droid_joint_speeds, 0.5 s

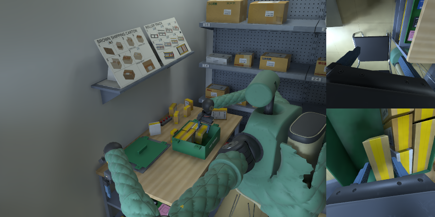R joints 76 63 -84 131 73 -84 -34, 605 -248 96, 16 3 -99, 96 21 16, 61. L joints 59 104 -57 126 97 -88 24, 474 606 223, 0 0 -100, 0 -100 0, 110. Torso joints 630. Base. Camera -370 1120 1103, 64 -63 -44, -72 -69 -5

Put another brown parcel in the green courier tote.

[0.12, 0.10, 0.14, -0.01, 0.25, -0.14, 0.05, 0.44, 0.00, 0.00, 0.00, 0.00, 0.00, 0.00, 0.00, 0.00, 0.003, 0.000, 0.000, 0.000]
